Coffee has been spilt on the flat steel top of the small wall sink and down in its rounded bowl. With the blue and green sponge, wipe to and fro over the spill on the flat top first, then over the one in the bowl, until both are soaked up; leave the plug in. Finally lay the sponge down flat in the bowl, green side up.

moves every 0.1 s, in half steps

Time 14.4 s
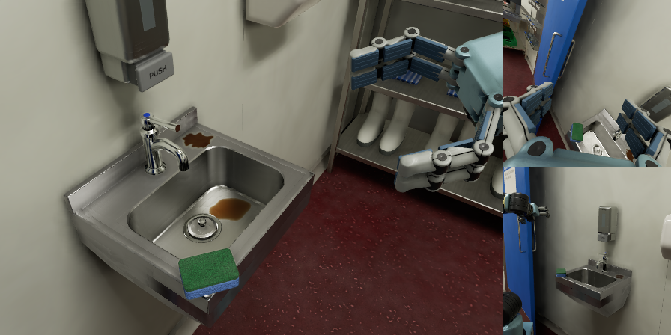C541 R531555334405527487480474594120

R502498496500500500470
R500504500501500498500
R495514502500500496500
R486532507500500491500
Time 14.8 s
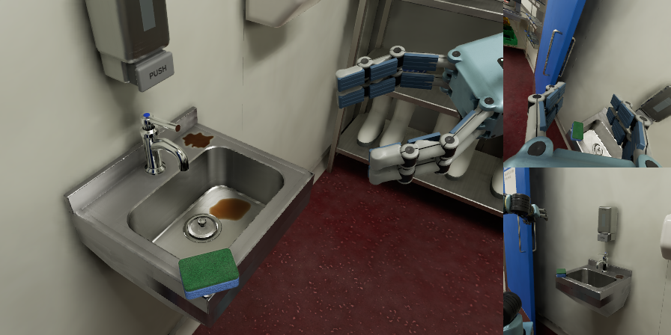C541 R530558335405529486479475594090

R476552514500500485500
R470566519501500478500
R467572520500500476500
R464574521500502476500
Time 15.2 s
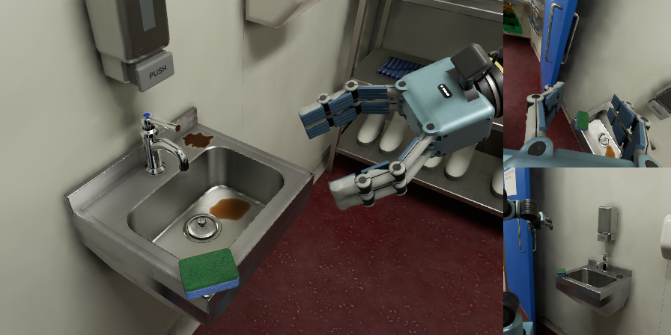C541 R524570339410541485475478594090

R461580524501502474500
R458586525501502472500
R457588527501502472500
R458586525500502471500
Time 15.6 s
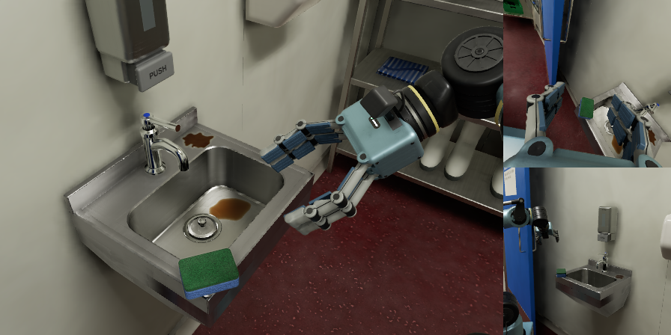C541 R515589345420558486472484595090

R456586524500500471500
R456586524501500472500
R458584525501500472500
R458584525499502473500
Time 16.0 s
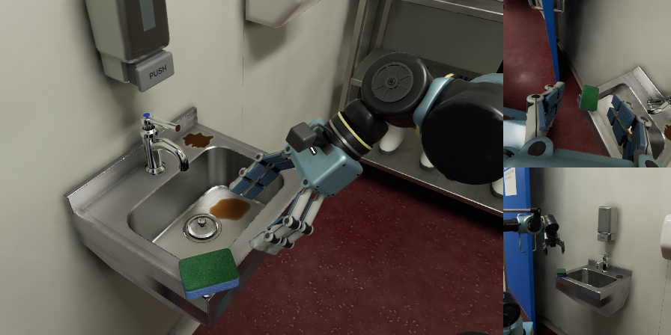C541 R506608351433573485469490595090

R457584527499502473500
R460582526501500472500
R463576523501500474500
R470564518501500478500
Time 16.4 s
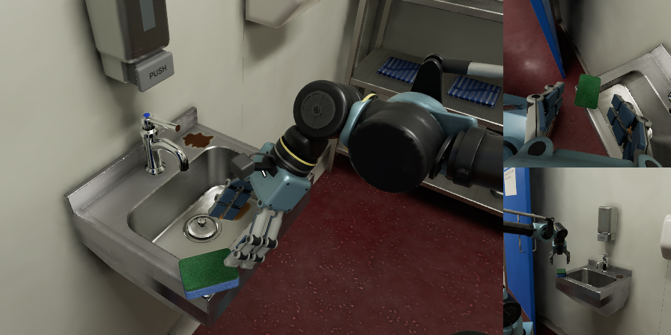C541 R496629357450586485468498595090

R477542512500500485500
R487522505500500491500
R496508500
hold
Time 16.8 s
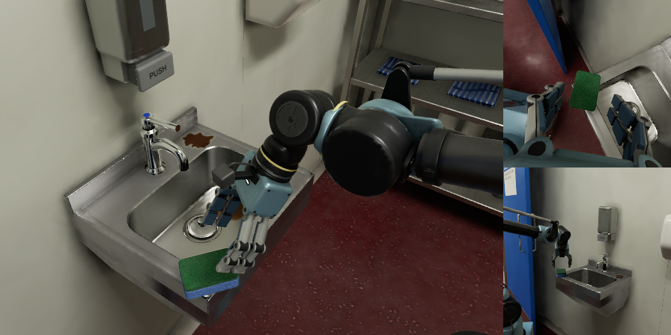C541 R493634359455588485468500595090

hold
hold
hold
R500496496
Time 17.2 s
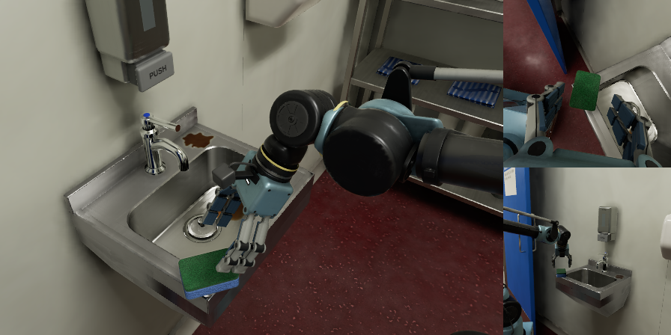C541 R493633359455588485468500595090

R500494496
hold
hold
R497506497
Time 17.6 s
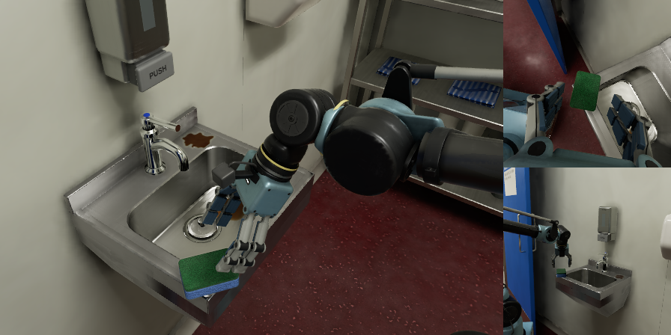C541 R493633359455588485468500595090

R492514494
R485526489
R480538487
R477544488500498500500
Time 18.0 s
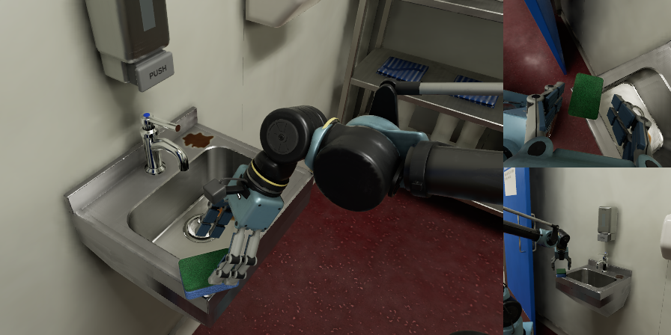C541 R490639357455588485468500595090

R479540488
R484530491
R490518493
R495506496
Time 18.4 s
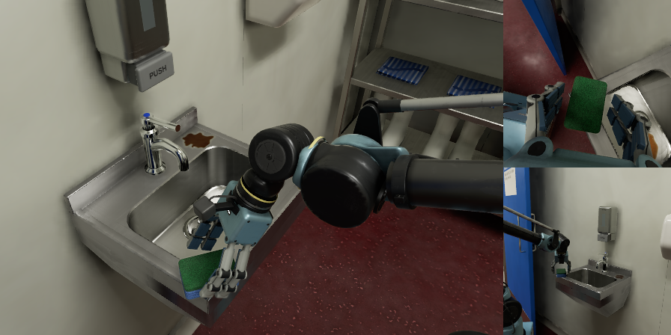C541 R486646355455588484467500595090

hold
hold
R501498498500500500460
R499498497500500500460
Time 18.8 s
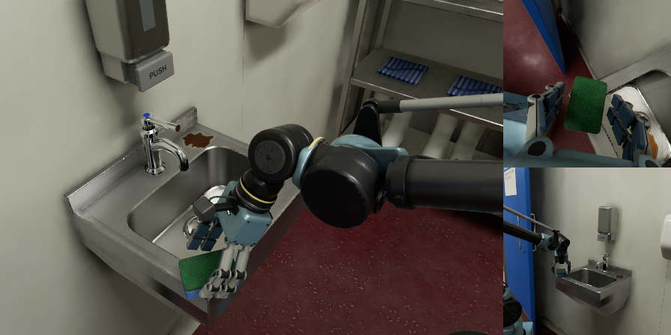C541 R486646356455588484467500595083

R499498497500500500460
R501498498500500500466
hold
hold
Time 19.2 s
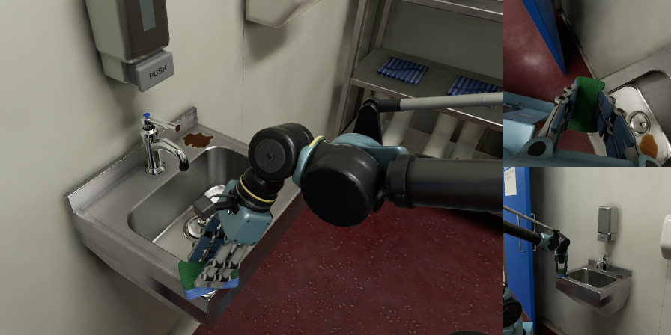C541 R486646356455588484467500594041

R499500497
R501490498
R503476503
R507460523502508501500
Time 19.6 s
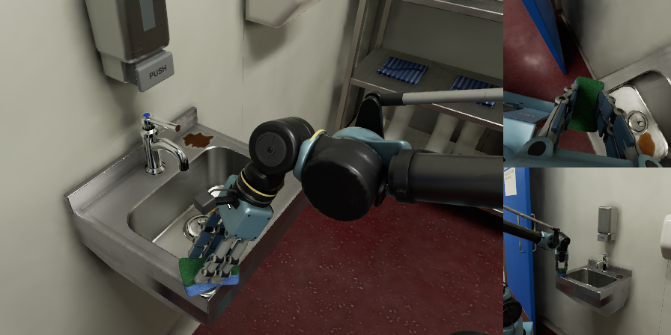C541 R487643357455588485468500595041

R508454545502516501500
R511468568500524500500
R511488584500532500500
R512498591501536498500
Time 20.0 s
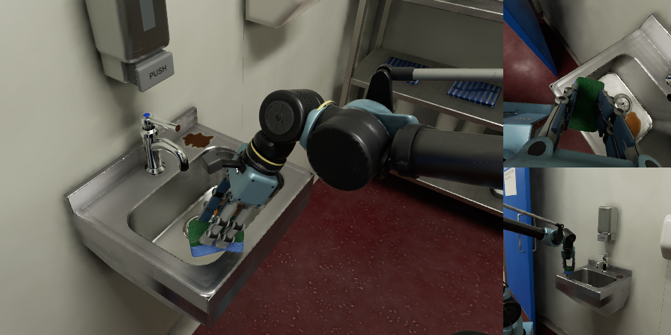C541 R489637373453588494487500599041

R512500591501536498500
R512500593502536501500
R512500591502536501500
R512500593503536499500
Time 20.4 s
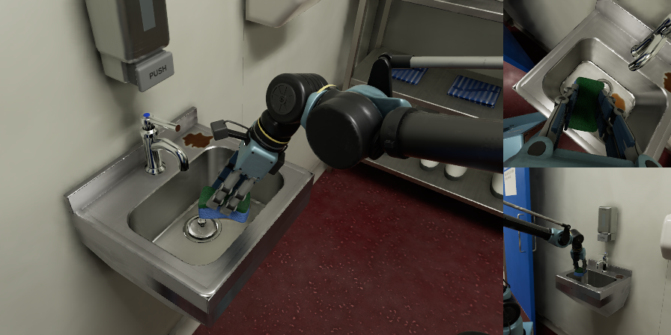C541 R491638391453588504510501599041

R513500593503536499500
R512500593503536499500
R507500593502536501500
R493502595500532500500
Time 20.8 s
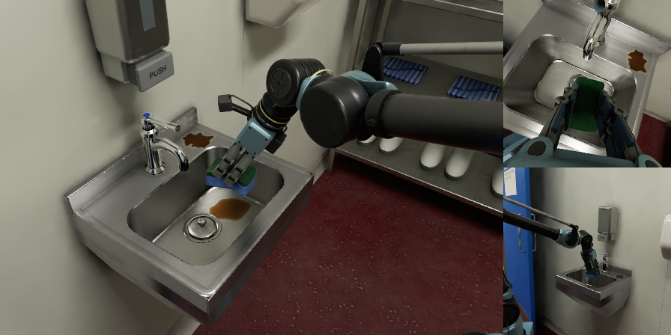C541 R493638414456588518539501592041

R480502594501530498500
R464504587503524499500
R452504575502518501500
R440504565502512501500
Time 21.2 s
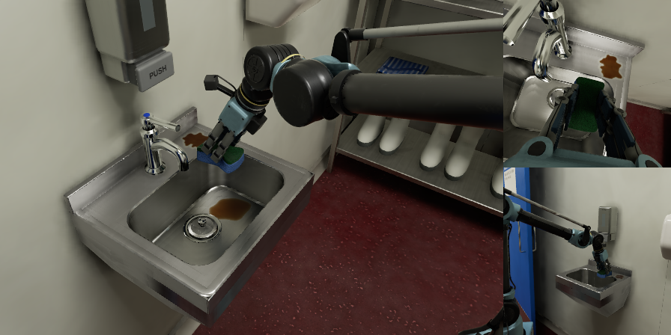C541 R485639433460588524553501585041

R432504555
R430504545
R435504539
R451502526
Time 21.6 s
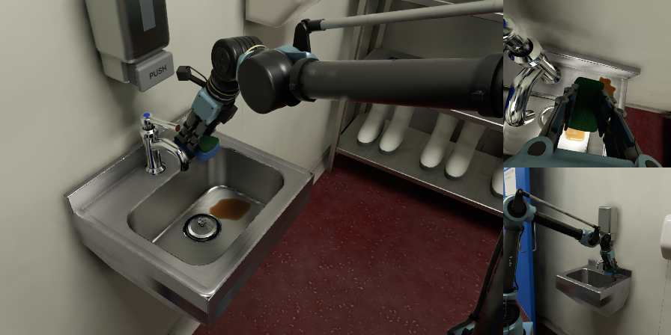C541 R470640443461588525554500584041

R470500518
R489498506
R496498500
hold
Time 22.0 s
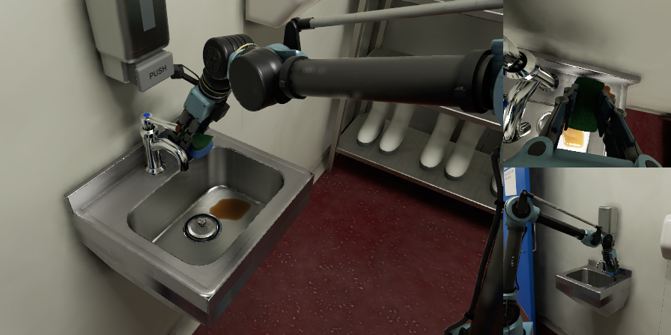C541 R467641444460588525554500584041

hold
R497500501
R489506504
R484512506
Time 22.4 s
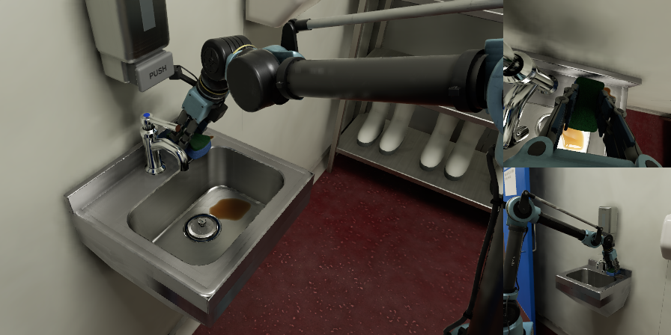C541 R466642445460588525554500584041

R482516507
R487520505
R497520503
R510512513
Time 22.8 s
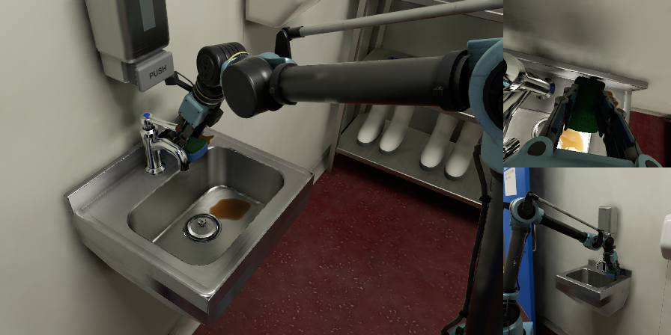C541 R464646447460588526554500584041

R520506529
R533504549
R541502562501502498500
R537502556
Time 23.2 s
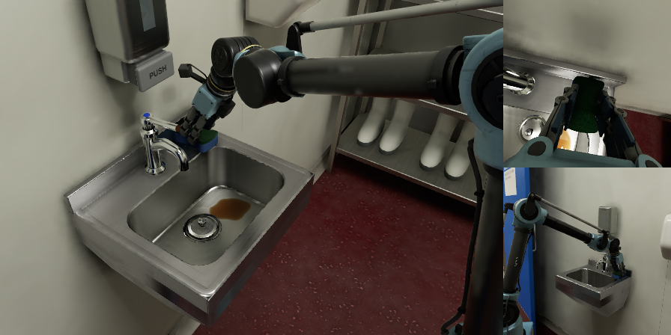C541 R470646456460588525554501584041

R527502538
R508502508
R486502478
R468500453
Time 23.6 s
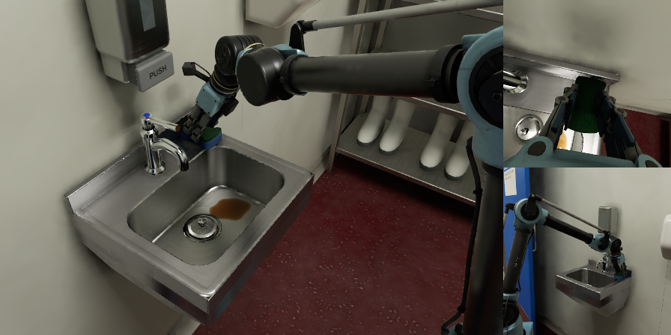C541 R471646457461588526555500584041

R458500436
R463500440
R475502458
R493502490
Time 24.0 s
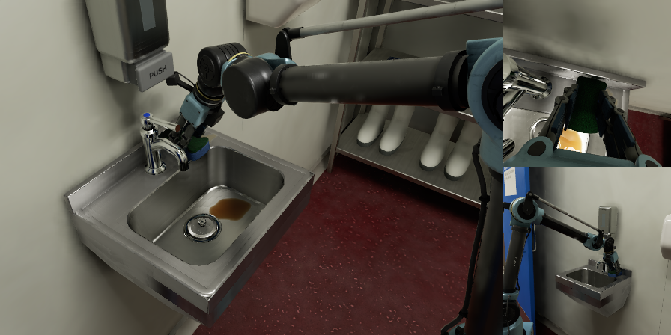C541 R465646447461588527555499584041

R513500521
R530502546
R541502560
R537502554
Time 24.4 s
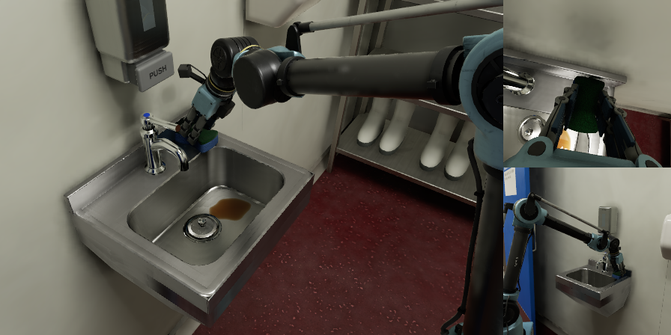C541 R470646456461588526555500584041

R527502538500500500500
R507500510
R486500478
R469500451
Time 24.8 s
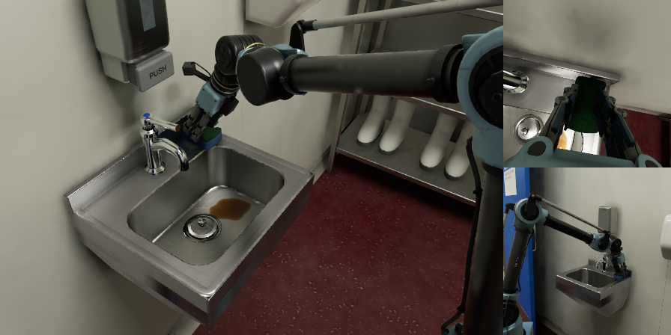C541 R471646457460588526555500584041

R460502437
R462502442
R471498457
R487488475
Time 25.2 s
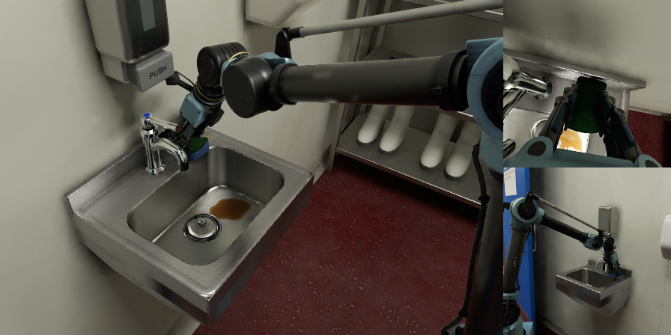C541 R464646447461588526555499584041

R503478484
R528470475
R552466462
R571476448
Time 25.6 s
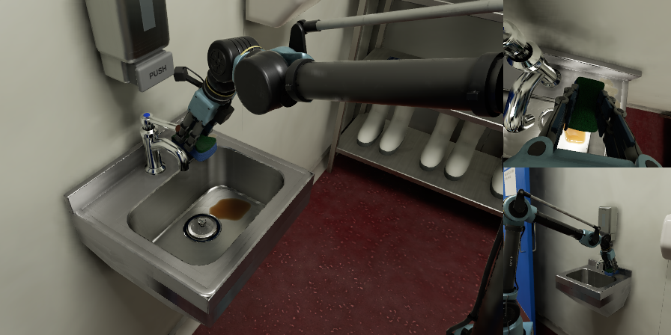C541 R472640441461588526555500584041

R582492444
R578510447
R564522454
R542526470
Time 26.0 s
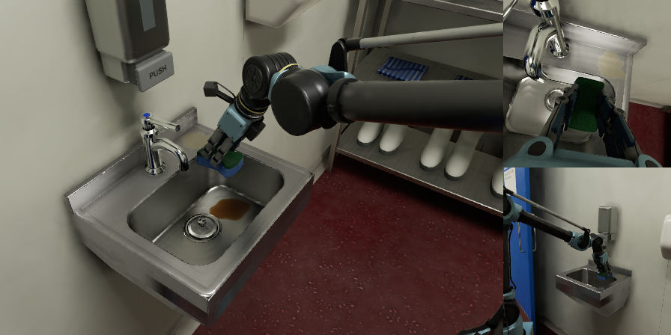C541 R487644430460588526555500584041

R522522486
R507512494
hold
R499498497
